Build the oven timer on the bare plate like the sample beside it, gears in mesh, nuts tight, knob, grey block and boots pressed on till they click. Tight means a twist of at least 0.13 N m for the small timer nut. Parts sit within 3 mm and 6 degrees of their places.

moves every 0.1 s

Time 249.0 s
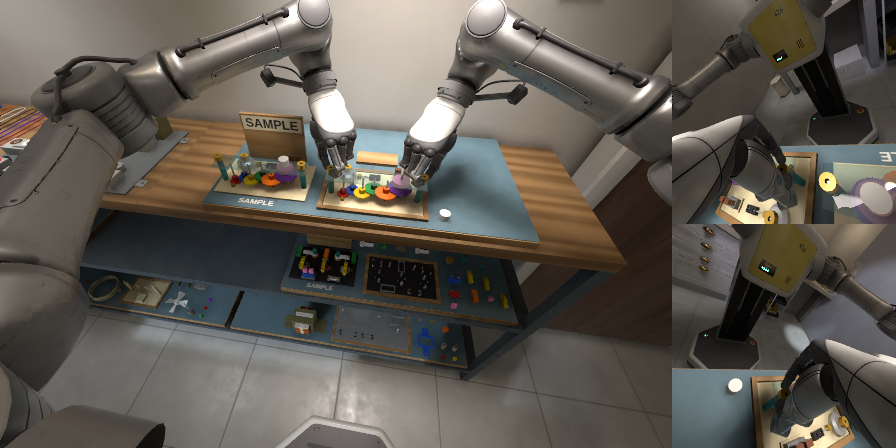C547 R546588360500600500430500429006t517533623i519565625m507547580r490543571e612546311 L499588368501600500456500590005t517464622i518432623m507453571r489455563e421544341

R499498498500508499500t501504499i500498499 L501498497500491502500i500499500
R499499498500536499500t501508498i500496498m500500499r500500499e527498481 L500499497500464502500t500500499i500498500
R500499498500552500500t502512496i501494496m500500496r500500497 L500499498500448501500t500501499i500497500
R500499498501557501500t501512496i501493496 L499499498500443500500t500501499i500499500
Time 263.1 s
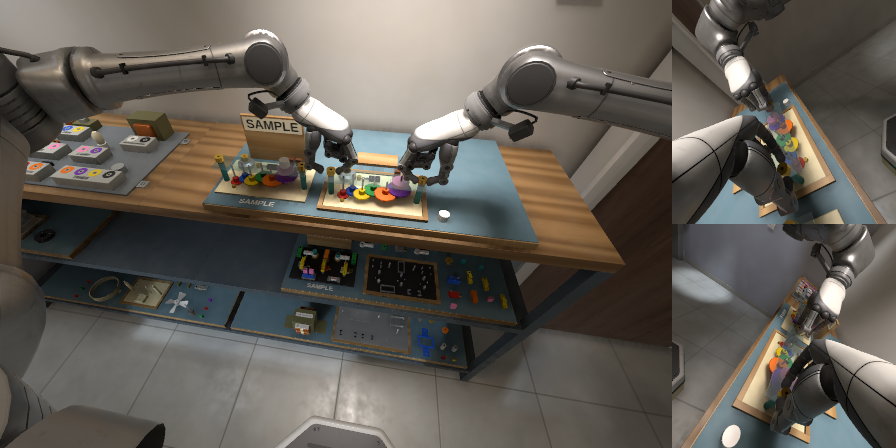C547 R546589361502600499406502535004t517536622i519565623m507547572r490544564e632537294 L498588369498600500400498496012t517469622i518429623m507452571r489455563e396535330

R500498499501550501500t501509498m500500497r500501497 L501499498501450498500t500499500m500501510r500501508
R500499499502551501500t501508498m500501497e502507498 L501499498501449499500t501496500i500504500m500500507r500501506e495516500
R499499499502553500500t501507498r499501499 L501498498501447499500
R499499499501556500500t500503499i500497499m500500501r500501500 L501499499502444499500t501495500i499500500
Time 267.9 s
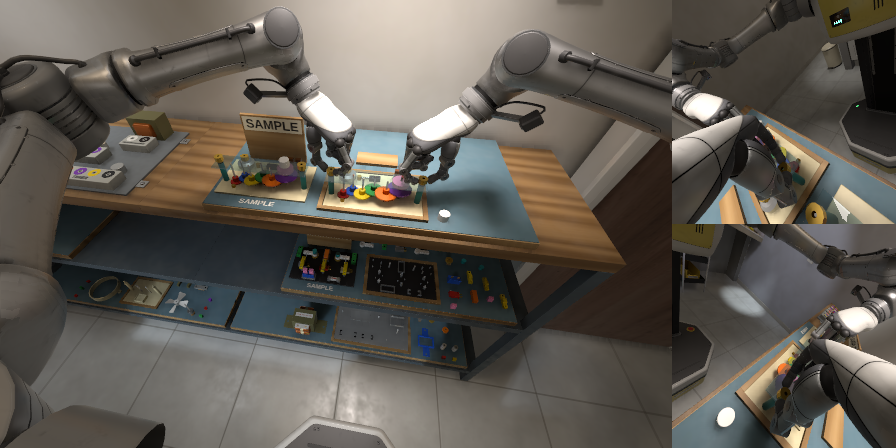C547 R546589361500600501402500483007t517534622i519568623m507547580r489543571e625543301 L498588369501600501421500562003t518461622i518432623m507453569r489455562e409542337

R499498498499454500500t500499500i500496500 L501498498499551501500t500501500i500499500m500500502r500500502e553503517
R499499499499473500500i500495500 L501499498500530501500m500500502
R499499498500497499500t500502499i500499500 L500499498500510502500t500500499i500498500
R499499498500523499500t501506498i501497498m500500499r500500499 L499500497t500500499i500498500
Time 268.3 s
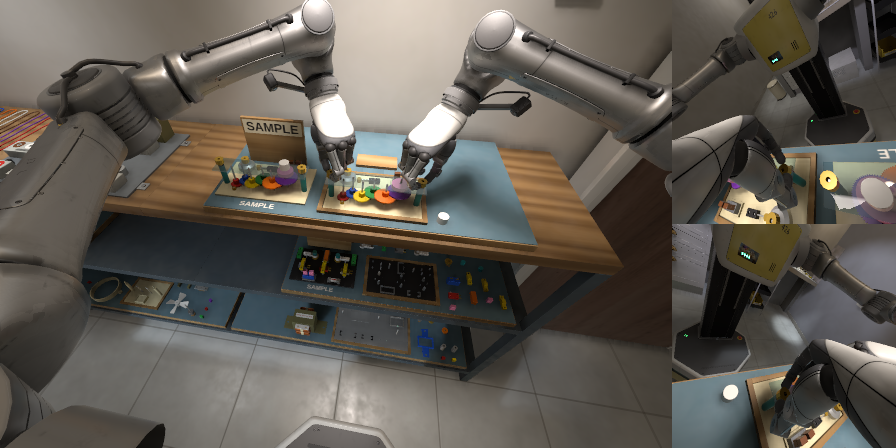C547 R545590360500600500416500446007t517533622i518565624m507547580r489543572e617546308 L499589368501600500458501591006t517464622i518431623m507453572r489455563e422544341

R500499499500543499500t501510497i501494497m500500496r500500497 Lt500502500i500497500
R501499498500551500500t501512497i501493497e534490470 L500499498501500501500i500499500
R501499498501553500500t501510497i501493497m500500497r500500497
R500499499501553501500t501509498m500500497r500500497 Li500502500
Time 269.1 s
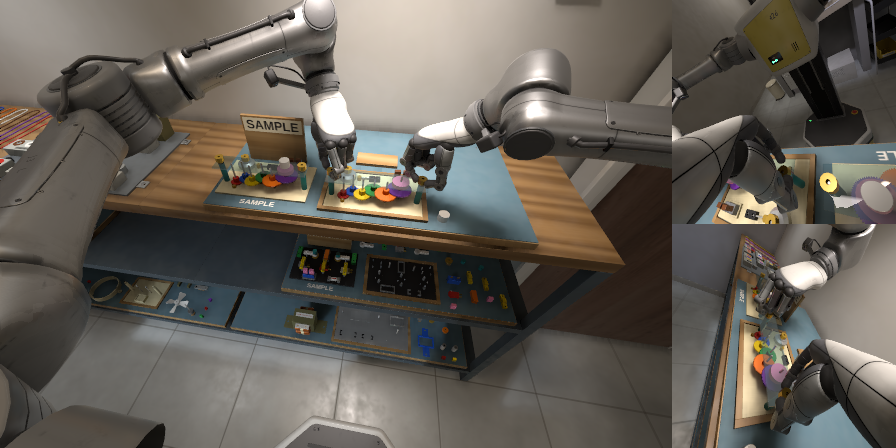C547 R545589361501600499428501569003t517536622i519565623m507547573r489544565e634536291 L499588368500600500458500591009t517466622i518430623m507453572r489456564e423544342

R500499500502547501500t500507497m500500497r500501497 L500500500t500502500i500499500m500500504r500501504
R500498500502530501500 Lt500502500m500500504r500500504
Rt500508498m500501497r500501498 Lm500500504
Lm500500503r500500503
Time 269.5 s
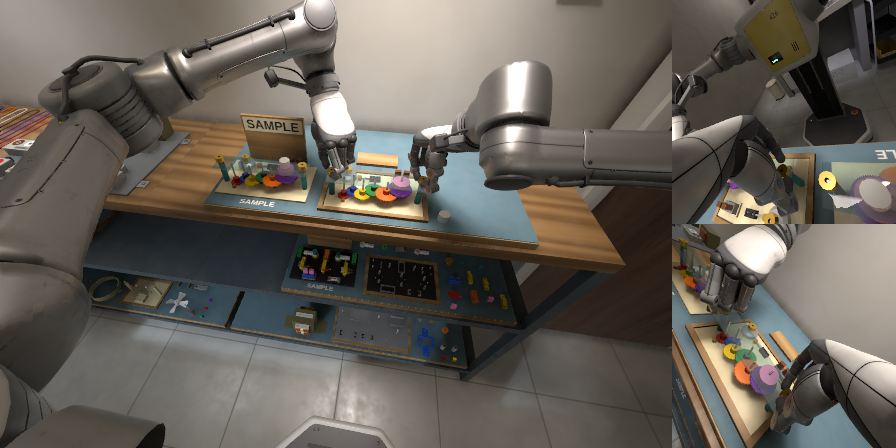C547 R545589361500600500473500596003t517537622i519564623m507548569r489545561e632539294 L499588369500600500458500591012t516469622i518429623m507453578r489457569e423544342

hold
Rt500507497r500501499 Lm500500501
Rt500507497
L501499499
Rt500507497
Rt500507498
Rt500507498
Rt500507498
Rt500507498 Li500499500
Rt500503499i500497499 L502499499t500498500i500501500
Rt500499500i500500501 Lt500494498i500506498m500500498r500500498
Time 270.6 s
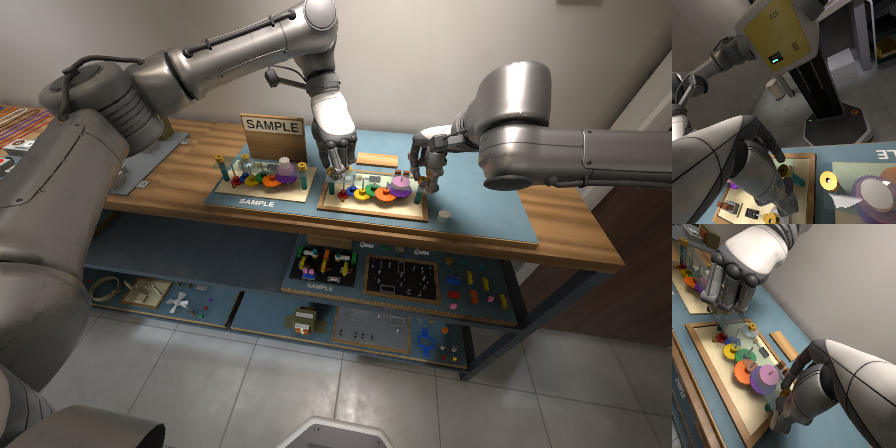C547 R545589361500600500473500596003t517537622i519564623m507548568r489546560e632539295 L499588369500600500458500591012t516469622i518429623m507453580r489457571e423544342

Ri500501500 L502499499500486500500t500498500i500501500m500500501r500500501
L501500500500463500500t500502501i500499501r500500501e469497491
R501498499t500500499i500500499 L498499500500448500500
R501496499t500499499i500501499 L497498499501444499500
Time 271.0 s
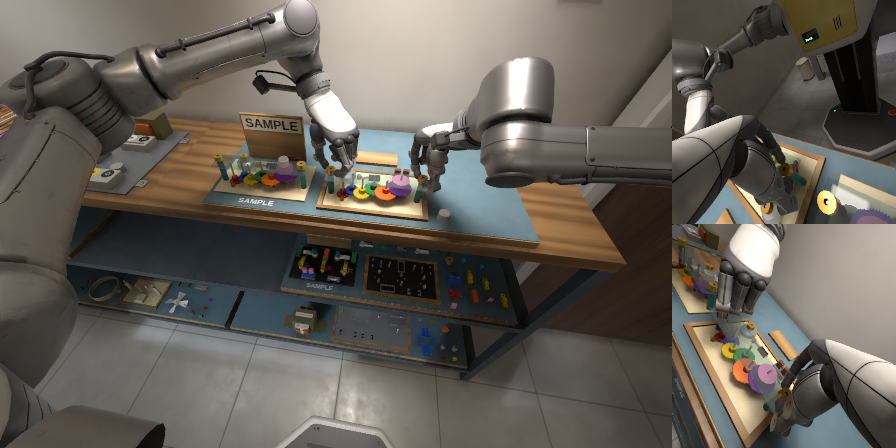C547 R545588361500600500473500596007t517534622i519566624m507548568r489546560e632538294 L499587369498600500423499564011t517468622i518430623m507453580r489457572e412541338

R501495499500493500500t500497500i500503499 L498498499501444499500
R501498499500481500500t500497500e505495494 L499499499501444499500e462481478
R501499499500474500500t501509498i501490497m500499511r500497510 L500499499501445499500
R501499500500473500500t502521493i503480491m500499508r500498507 L500498498501448498500
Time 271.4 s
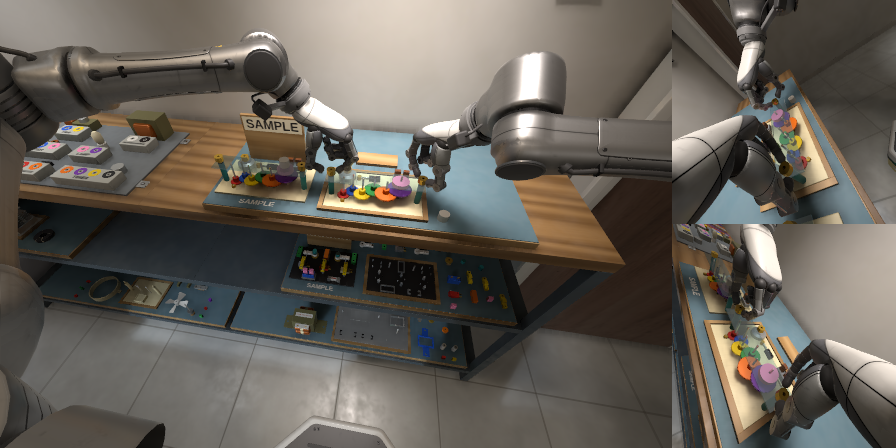C547 R546588361500600500453500588007t517534621i519567622m507548570r489545562e634536292 L499588369497600500401497488011t516469623i518430624m507453580r489457572e396534330

R500500500500477500500t500499501i499503502m500499510r500498509 L500499497501450498500e490505494
R500500499500487501500t500503500i500498500m500500504r500500503 L500498498501447499500
Rt500503499m500500501r500500501 L501499498501444499500t501497500i500502500
R501501500500499500500t500504499 L501499498502443499500t501494500i500505500
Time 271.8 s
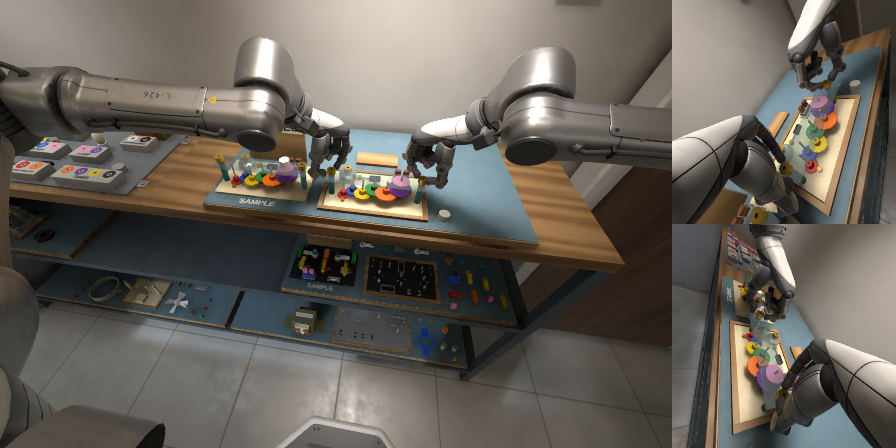C547 R546587361500600500435499576004t517536621i519565623m507547579r489544570e635535291 L498588369499600498437498423011t517469623i518430624m507453580r489457572e395536330

Rt500504499i500497499r500500499 L501499499502449500500
Rt500503500m500500499r500500499 L501498500501470500500t501494500i500500499
R500501499499507500500t500503500 Lt500498499i500502499
R500501499499528500500t500503500 L499499499t502484494i503516493m500500498r500500498
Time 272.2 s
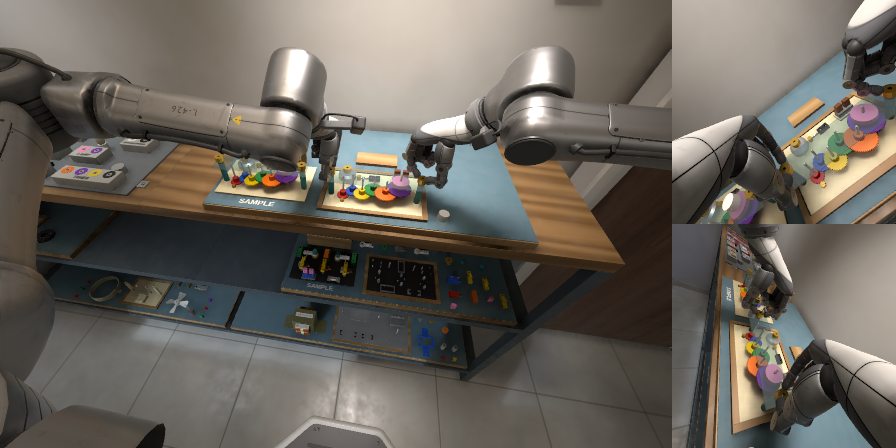C547 R546587361500600500437500578004t517536621i519565623m507547577r489544569e635536291 L498588369501600499479499402006t517464623i518432623m507453581r489457572e403537334

R500501499499547500500t500503499 L499499499501500501500t504471486i506528485m500500496r500500497
R500501498500555500500 L500499499t503472487r500500497
R500501498501550499500t500502500i500498500 L501499499500507500500t502478490i504520489m500500496r500500497
R500501498501530499500t500501500i500499500 L502500499499527500500t502480491i504519490m500500497r500500497
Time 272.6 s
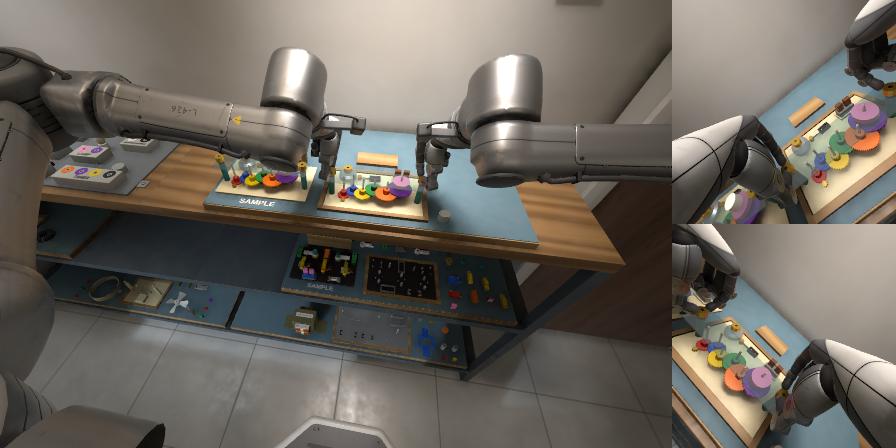C547 R546587361499600499501501600004t517536621i519565622m507547577r489544569e628537298 L498587369500600500476500403002t518462622i519435623m507453576r489457568e403537334

R501501498501511499500t500499500i500501500 L502501499499546500500t502476489i504522488m500500497r500500497
Rt500499500 L502501499500556500500t503473486i505525485m500500497r500500497
R501501498500494500500t500498500i500501500 L502501498501551499500t502481492i504517491m500500498r500500499
R501501499499473500500i500501500e513498486 L502500498501529498500t500496498i500505498m500500501r500500501
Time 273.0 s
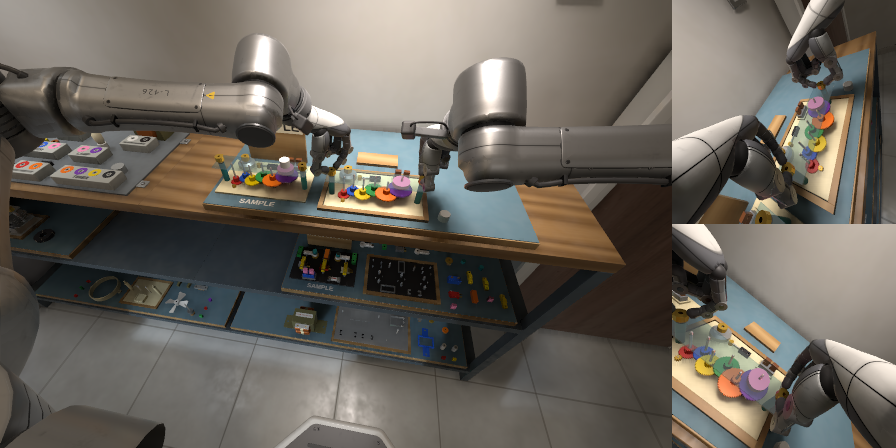C547 R546587361500600500507500600006t517535622i519567623m507547577r489544569e627537299 L499587369499600500419499442002t518462622i521435623m507453572r489457565e394536328

R501500499499454500500t500501501i499502501m499500503r500500503 L502501498500510499500t500501500i498500500m500500502r500500502
R501498499500445501500t500503501 L502501497i497499500
R501498500501450502500t500507498i501492497m500500501r500500501 L500501498500494500500t500501500i499498500
R500497501502471502500t502520491i504478489m500500497r500500497 L499502498500473500500i499499500
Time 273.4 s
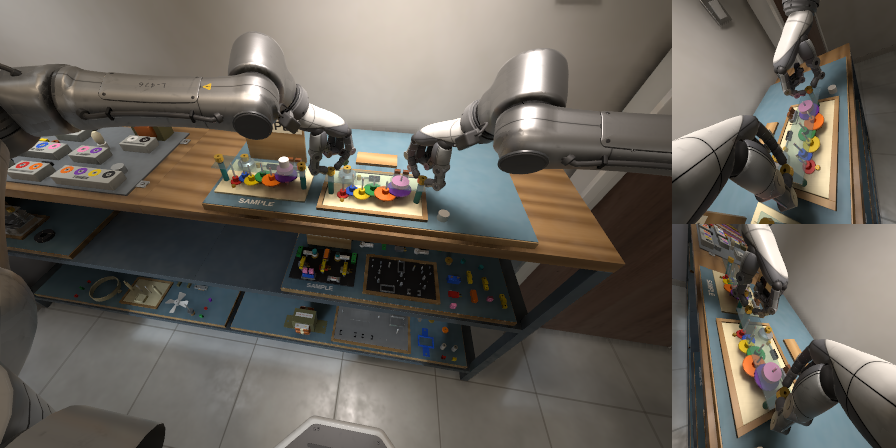C547 R546588361501600499441501581005t517537622i518568623m507547580r489544571e634536291 L499587369500600500416500446005t517464622i519433623m507453574r489457566e392536328

R499498500501490501500t504531483i507469480 L499501498500454500500t501493498i500506498m500500505r500500504e515504510
R500498500t504532483m500500497r500500497 L499500498500445500500t502480493i503520491m500500503r500500502
Rt504534482i507470480m500500497r500500497 L500499499501450500500t504469485i507530481m500499499r500499498
Rt503529486i505474485m500500497r500500497 L500499499501470501500t504467482i507532478m500500497r500500497
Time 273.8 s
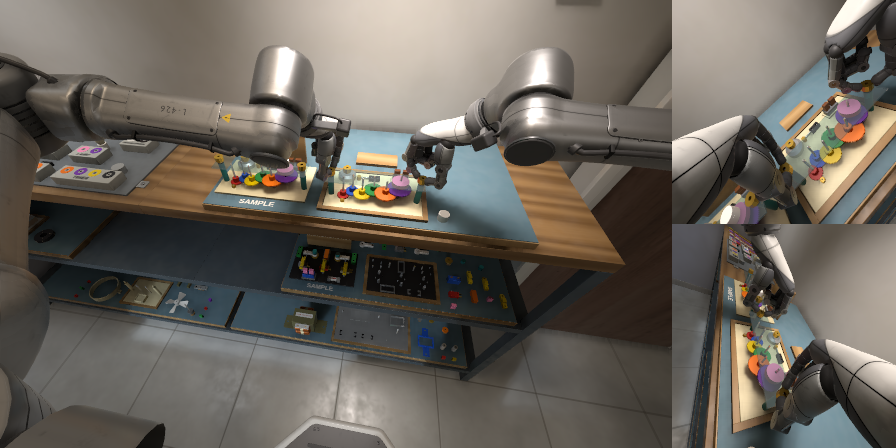C547 R546588361500600500434500575003t518537622i519566622m507547575r489544567e635536291 L498588369501600499470499405003t518463622i519435622m507453577r489456568e401538333

R500499499500507500500t502524489i504478488m500500497r500500497 L500499499t504466481m500500497r500500497
R500499499500528500500t503525488i505476487m500500497r500501497 Lt504465481m500500497r500499497
R499500498500546500500t503528485i504473483m500500497r500501497 Lt504466481m500500497r500499497
R499500498500555500500t504531483i505470481m500500497r500501497e479502524 Lt504466481m500500497r500499497
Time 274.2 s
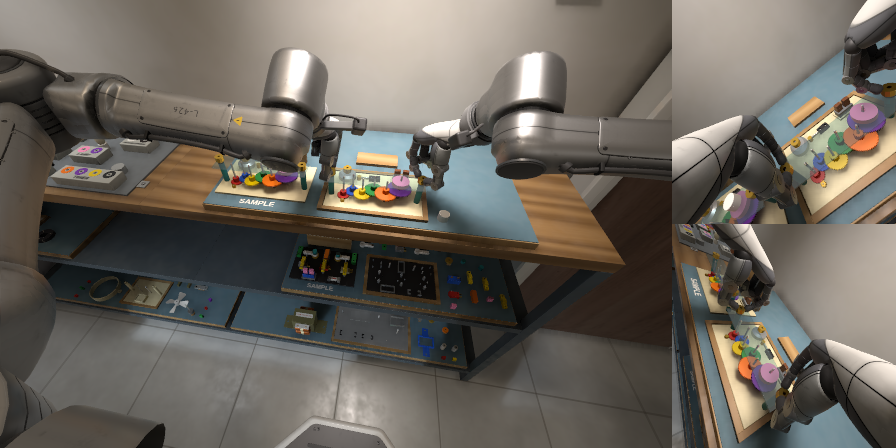C547 R546588361500600500465500594002t518538622i519566623m507547571r489545563e633537293 L499588369500600500479500402002t518462622i519434623m507453572r489455564e403538335

R500499498500550500500t502522490i503479489r500500499 L500499499500507500500t504466481m500500497r500499497
R500499498501529499500t500506498i500495498m500500501r500500501 L500500499500527500500t504466481m500500497e481500490
R499499498500510499500t500499500i499501500m500500502 L500500499500546500500t504466481i507532478m500499498r500499498
R500500498 L500500499500555500500t504466481m500499498
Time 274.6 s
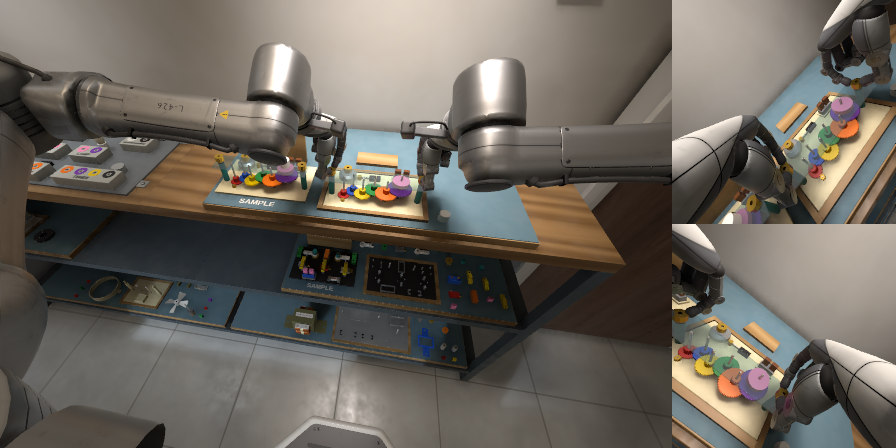C547 R546587361500600500511500599003t518537622i520566623m507547571r489545563e626536300 L499588369499600499446499416002t518462622i519434623m507453569r489454561e397537331

R501500499500493500500i499501500 L501499500500549499500t502477490i504523488m500499499
R501501499500473500500t500499500 L501499500501529498500t500495498i501507498m500501501r500500501
R501500499499454500500t501509497i500492497m500500508r500499508e524500476 L501499499t500501500i500501500
R501500499500445501500t502522491i503479489m500500505r500499505 Lt500501500i499499500
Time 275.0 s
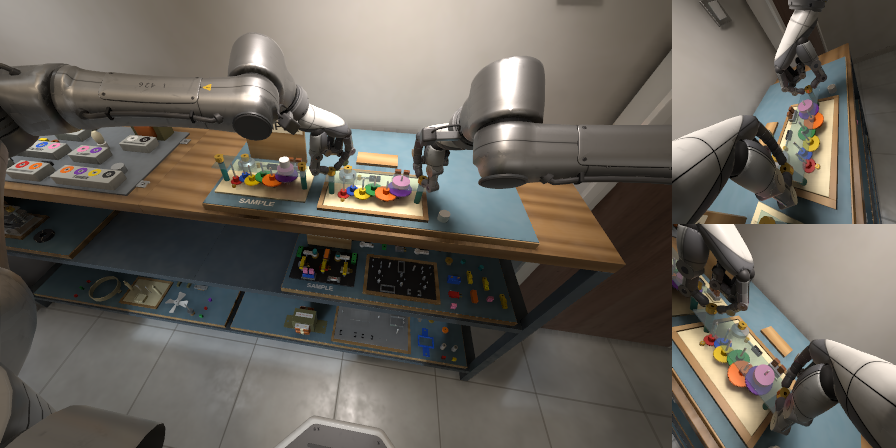C547 R546588361501600499476501597004t517537622i519567623m507547573r489544565e631536295 L499588369500600500414500449004t517463622i519434623m507453569r489454561e393536328

R501498500501450501500t504533483i506470480m500501500r500500501 L500500499500493500500t500501500
R500498501501470502500t504534482i506469478m500500497 L499500498499473500500i500499499
Rt504534482i505468478m500500497r500500497 L499500498499454500500t501491497i501508497m499500510r500503510
R500498500t504534481m500500497r500500497 L500500498500445500500t502478491i504521490m500500508r500502507e526500516
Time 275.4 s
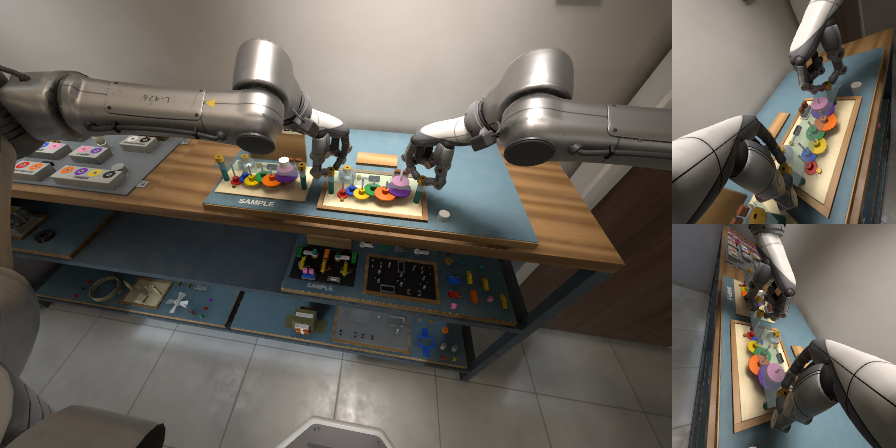C547 R546588361500600500435500576002t518538622i519567623m507547574r489544566e635535291 L499588369500600499437499422004t517463622i518432623m507453572r489455563e395537330

Rt504534482m500500497 L500499499501450501500t504467483i507531480m500499502r500500502
Rt504534482m500500497r500501497 L500499499502471501500t504467482i505532478m500500497r500500497
R500498500501503500500t504534482m500500497r500501497 L500499499501490501500t504466482i503531479m500500497r500500497
R500499500500515499500t504533481 Lt505466481m500500497r500499497
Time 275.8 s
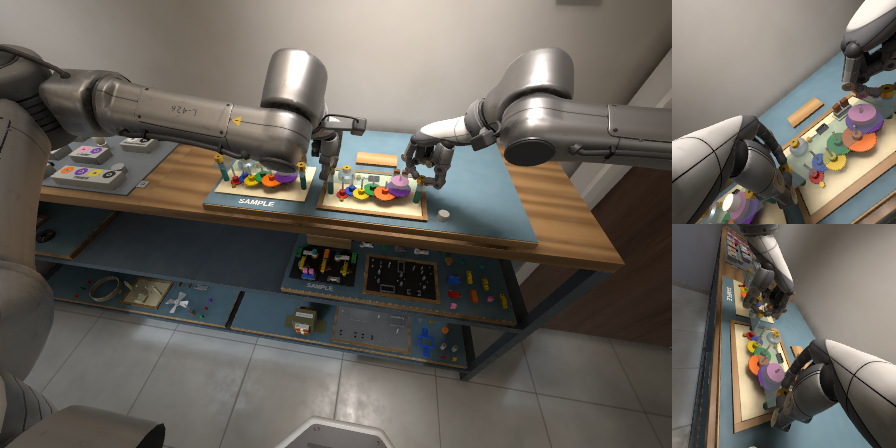C547 R545588361500600500435500576002t518539622i519567623m507547570r489545563e634535291 L499588369500600500478500402002t518462622i520434623m507453574r489456565e403536334

R500499500500526500500t504533481m500501498r500501498 L498500500t505466481m500500497r500499497
R500499500501530500500t503530483i505470480 Lt505466481m500500497r500499497
R500499500501527500500t504533482i506468478m500501499r499501499e490501511 L498500500500504500500t505466481m500500497
R501499500500516500500t504533481i506467477 L498500500500515500500t505466481r500499498
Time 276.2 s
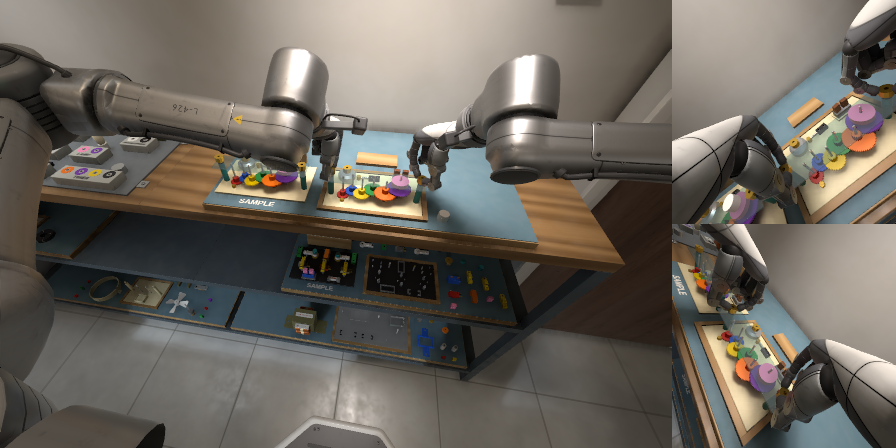C547 R546588361500600500465500594002t518539622i520567623m507548568r489546560e632536294 L499588369500600500478500402002t518462622i519434623m507453570r489455562e403536334

R501499500500506500500t504533481 L498500500500525500500t505466481m500499498
Rt504533481 L499500501501530500500t505466481i507532478
Rt504533481 L499500501501528500500t505466480m500499499
Rt504533481 L499500501501517500500t505466480
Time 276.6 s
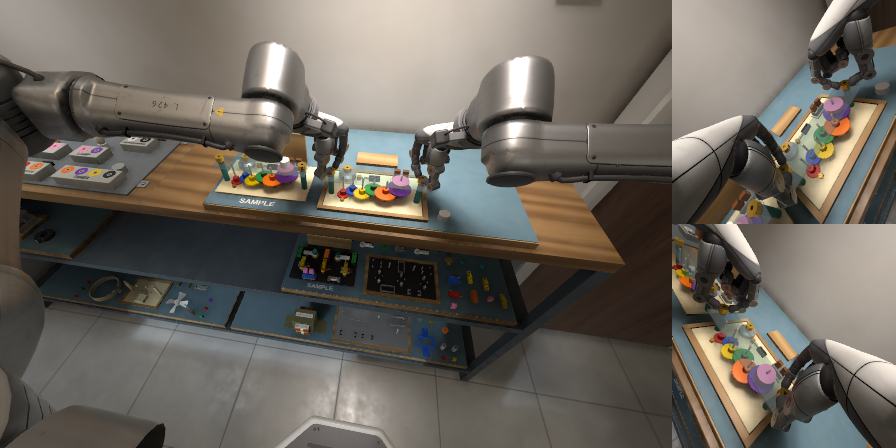C547 R546588361500600500475500597002t518539622i519567623m507548568r488546560e632536294 L499588369500600500442499418003t518462622i519434623m507452568r489454560e396537331

Rt504533481 Lt505466480
Rt504533481 Lt505466480
Rt504533481 Lt505466480
Rt504533481 Lt505466480
Rt503533481 Lt505466480
Rt503533481 Lt505466480
Rt503533481 Lt505466480
Rt503533481 Lt505466480
Rt503533481 Lt505466480
Rt503533481 Lt505466480
Rt503533481 Lt505466480
Rt503533481 Lt505466480
Rt503533481 Lt505466480
Rt503533481 Lt505466480
Rt503533481 Lt505466480
Rt503533481 Lt505466480
Rt503533481 Lt505466480
Rt503533481 Lt504466480
Rt503533481 Lt504466480
Rt503533481 Lt504466480
Rt503533481 Lt504466480
Rt503533481 Lt504466480
Rt503533481 Lt504466480
Rt503533481 Lt504466480
Rt503533481 Lt504466480
Rt503533481 Lt504466480
Rt503533481 Lt504466480
Rt503533481 Lt504466480
Rt503533481 Lt504466480
Rt503533481 Lt504466480
Rt503533481 Lt504466480
Rt503533481 Lt504466480
Rt503533481 Lt504466480
Rt503533481 Lt504466480
Rt503533481 Lt504466480
Rt503533481 Lt504466480
Rt502533481 Lt504466480
Rt502533481 Lt504466480
Rt502533481 Lt504466480
Rt502533481 Lt504466480
Rt502533481 Lt504466480
Rt502533481 Lt504466480
Rt502533481 Lt504466480
Rt502533481 Lt504466480
Rt502533481 Lt504466480
Rt502533481 Lt504466480
Rt502533481 Lt504466480
Rt502533481 Lt504466480
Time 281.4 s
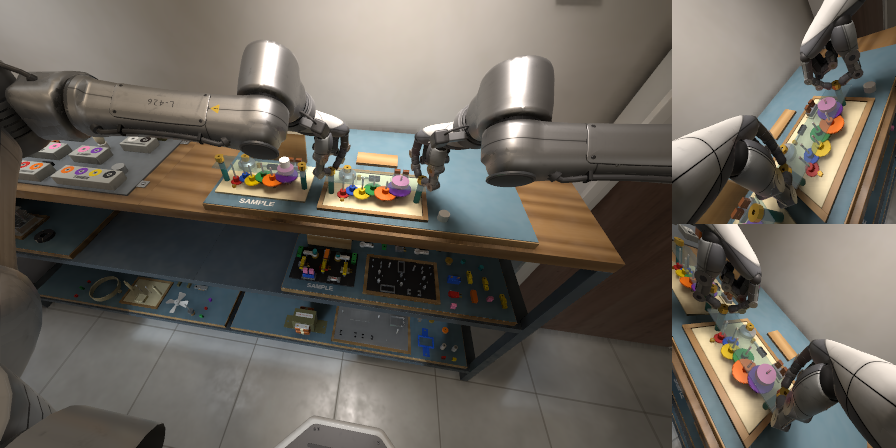C547 R546588361500600500475500597002t518539622i519567623m507548568r488546560e632536295 L499588369500600500438500422003t518462622i519434623m507452568r489454560e395537330

R501499500500507500500t502533481 L499500500500507500500t504466480
R501499499500520500500t502533481 L499500500500520500500t504466480
R501499499500522500500t502533481 L500500500500523499500t504466480
R501499500500513500500t502531483i506469479 L499500501500513499500t504466480
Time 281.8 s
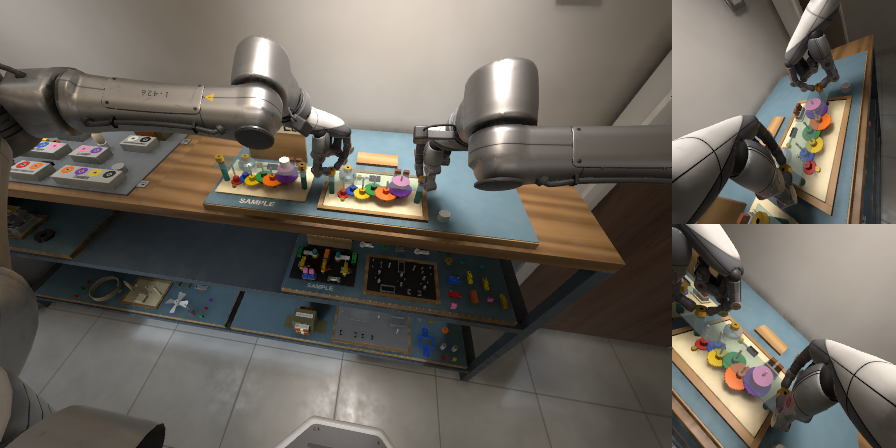C547 R546588361500600500495500600002t518539622i519567623m507548568r488546560e629536298 L499588369500600500423500436003t518462622i518434623m507452568r489454560e394536329

Rt501526487i505473483m500501499r500501499 Lt504466480
Rt500521490i504477487m500501498r500501498 L500500500t504466480
Rt500520491i504478488r500501499 Lt504466480
R502499499t500524488i505475485m500499500r500500501 Lt504466480
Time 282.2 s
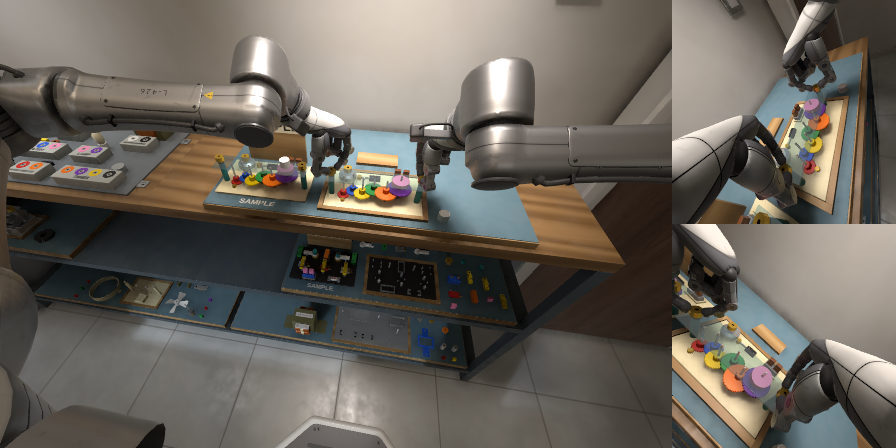C547 R546588361500600500499500600003t518538622i518566623m507549566r488547559e628536298 L499588369500600499421500438003t518462622i519433623m507452568r489454560e393536328

Rt501528486i506473483 Lt504466480
Rt501529485i506471481m500500501 Lt504466480
Rt501531484i506470480 Lt504466480
Rt502534481i507468477 Lt504466480
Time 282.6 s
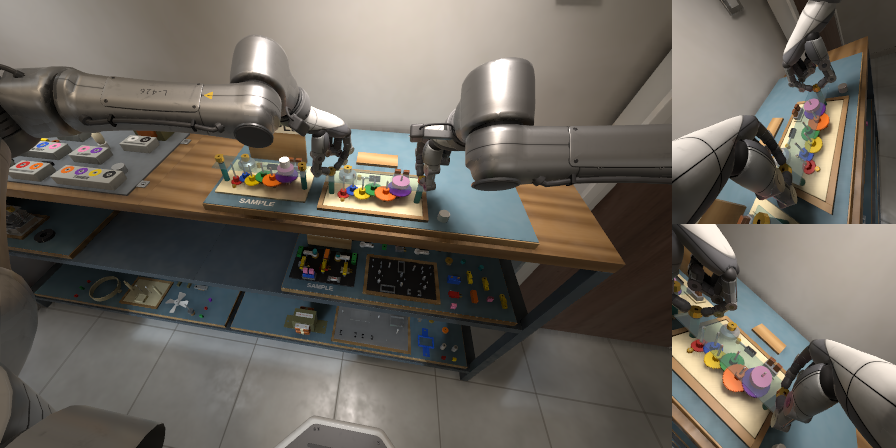C547 R546588361500600500499500600003t518539622i519567623m507549567r488547560e628536298 L499588369500600499421500438003t518462622i519433623m507452568r489454560e393536328

Rt502533481 Lt504466480
Rt502533481 Lt504466480
Rt501529485i505471481 Lt503470484i506528482
Rt500513495i502486494 Lt501487495i502513494
Rt500499500i500500501 Lt500501500i500500501
Ri500501500 Li500499500
Rt500499500 Lt500501500i500499500
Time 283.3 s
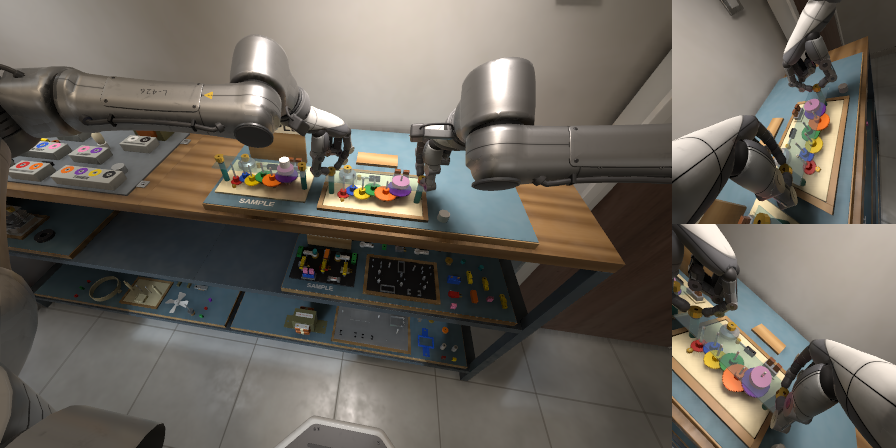C547 R546587361500600500499500600005t517537622i519568624m507549567r488547560e628536298 L499587369500600500421500438004t517463622i518433624m507452568r489454560e393536328

Ri500501499 Lt500501500i500499499
Rt500499500i500502500 Lt500502500i500498500
Rt499497500i499504500 Lt500503500i500497500
hold
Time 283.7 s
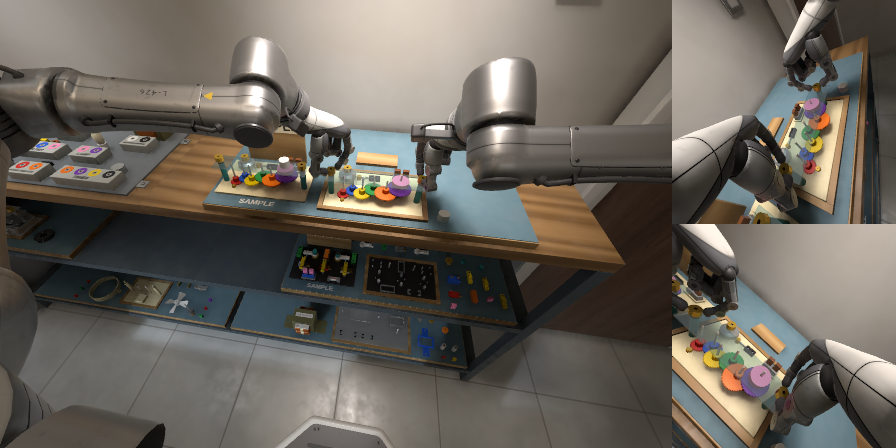C547 R546588361500600500499500600008t517535622i519571624m507549567r488547560e629536298 L499588369500600500421500438009t517465622i518430623m507452568r489454560e393536328

Rt500497500i500501500m500500501r500499501 Lt500503500i500499500m500501504r500501503
Rt500497500i500499500m500499506r500498505 Li500501500m500501506r500501506
Ri500498500r500499505 Lt500502500m500500506r500501507
Rm500500506r501499506 Lm500500507r500501506
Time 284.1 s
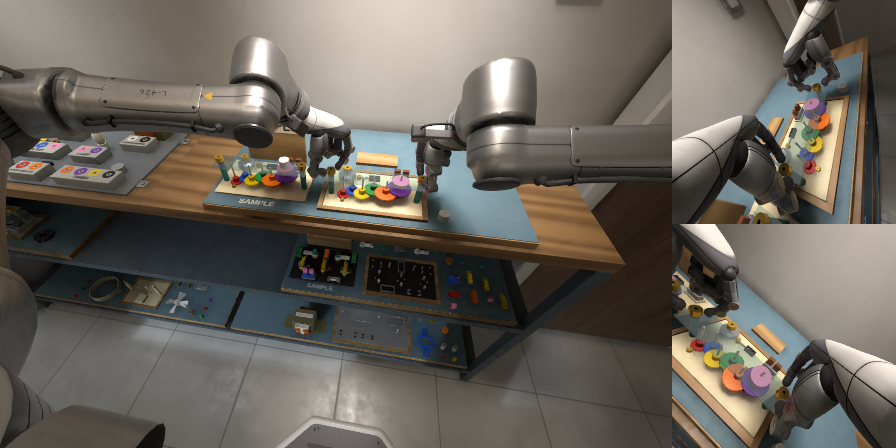C547 R546588361500600500499500600012t517532622i519571624m507548572r488546564e629536298 L499588369500600500421500438011t517468622i518430623m507453573r489455566e393536328

Ri499499500m500500506r501499506 Lm500500506r500501505
R500499499500499500500m500499506 L500499499500499500500
R500499499500484500500m500499505r500499504 L500499499500485500500m500500502
R500499499500466500500t500501500i500499500r500499502 L500500498500466501500t500499500m500500502r500500501e513502509
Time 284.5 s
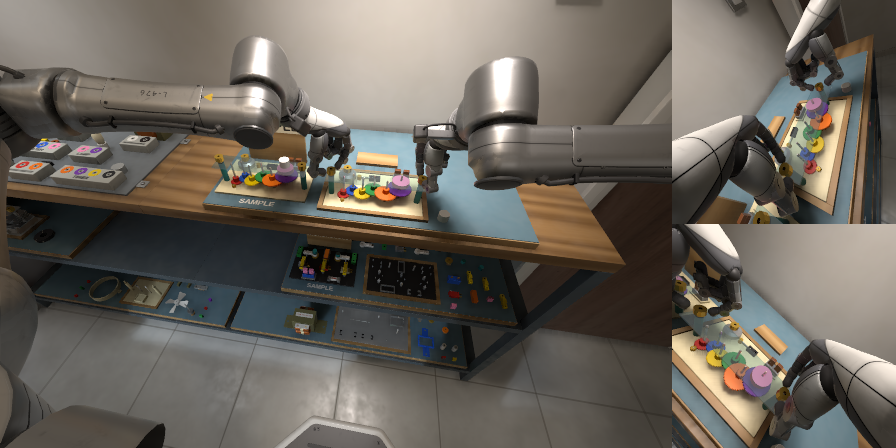C547 R546588361500600500490500599011t516531622i518570624m507547579r489544570e630536296 L499588369500600499426500432011t516469622i518430623m507453579r489456571e394537328

R501499499500455500500t501505500i501495500 L500500498500455501500t501495500i500504501m500500501
R501499500501454501500e512493485 L501498498501453500500
R500498500501468501500t501505500i500499500 L500498499501468500500t501495500i500499500
R500498500501486501500t501505500 L499499499501486501500t501495500
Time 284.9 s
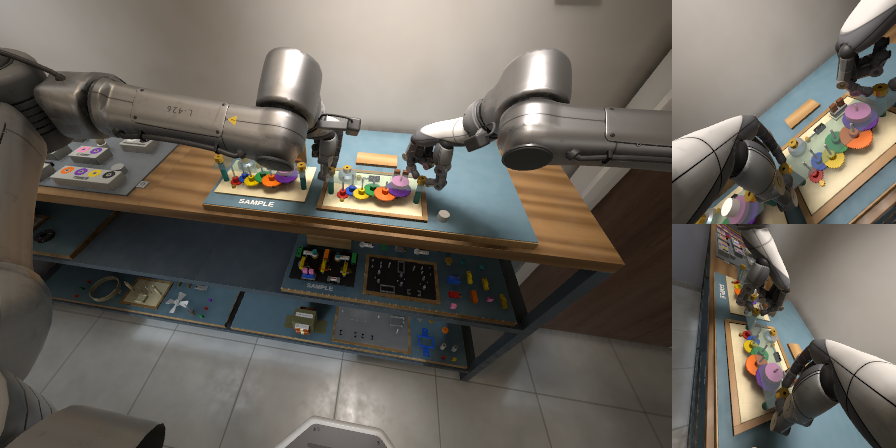C547 R545588361500600500437500578006t517536623i518568624m507547580r489544571e634534291 L498588369501600499476500403006t517464622i518431624m507453580r489456571e402537334

Rt501510496i502489495m500500499r500500499 Lt500497499i500505498
Rt503523490i505476487m500500497r500500497 Lt501484493i503519492m500500498r500500498
Rt504533481i507467477m500500496 Lt503472486i506530483m500500496r500500497
R499499499500501500500t504534481r500500497 L500500499500501500500t504466481i507533477r500500497
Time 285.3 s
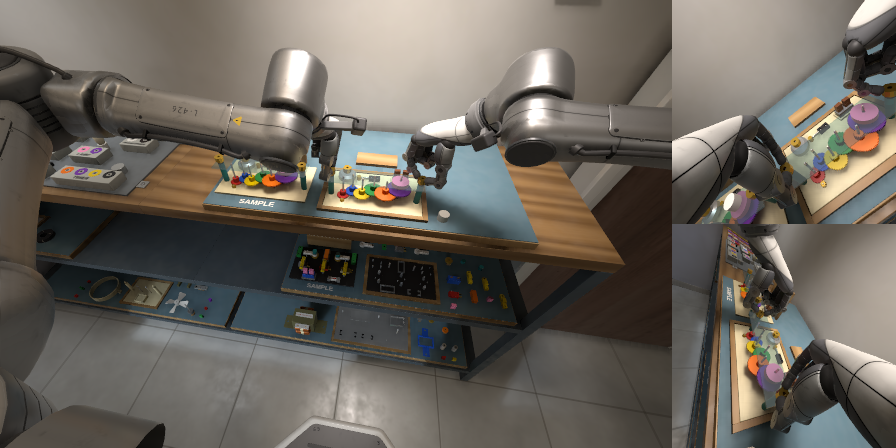C547 R546588361500600500435500576003t518537622i518566623m507547577r489544569e635534290 L498588369500600500479500402002t518462622i519434623m507453578r489456569e403537334

R500499498500515500500t504535481i507468478m500500497r500500497 L500500499500516500500t504466482i507531479m500500497r500500497
R500500498500534500500t504535481m500500497r500500497 L501500499500534500500t504466481i507532479m500500497r500500497e478500488
R499500498500545500500t505534481m500500497r500500497 L500500499500545500500t504466481m500500497r500500497
R498500498500547500500t504534481m500500497r500501497 L500501500500547499500t504466481m500500497r500500497
